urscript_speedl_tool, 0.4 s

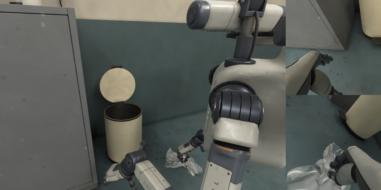R 272 788 810, 1 100 -3, -100 1 8, 0, tips 15 39 124, 22 51 126, 4 49 125, -13 47 121, -28 49 109. L -84 587 482, 12 99 10, 90 -6 -43, 96, tips 15 12 123, 21 -106 124, 4 -106 125, -13 -107 122, -28 -104 102. Camera 817, 0 36 93, 100 -1 0

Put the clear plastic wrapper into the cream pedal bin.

speedl(in_tool([-0.019, 0.038, -0.173, 0.00, 0.00, 0.00]), a=5) # right
rq_move(255) # right
set_thumb([0.000, 0.000, 0.000]) # right
set_index([0.000, 0.000, 0.000]) # right
set_middle([0.000, 0.000, 0.000]) # right
set_ring([0.000, 0.000, 0.000]) # right
set_little([0.000, 0.000, 0.000]) # right
speedl(in_tool([0.000, 0.000, 0.000, 0.00, 0.00, 0.00]), a=5) # left
rq_move(0) # left
set_thumb([0.000, 0.000, 0.000]) # left
set_index([0.000, 0.000, 0.000]) # left
set_middle([0.000, 0.000, 0.000]) # left
set_ring([0.000, 0.000, 0.000]) # left
set_little([0.000, 0.000, 0.000]) # left
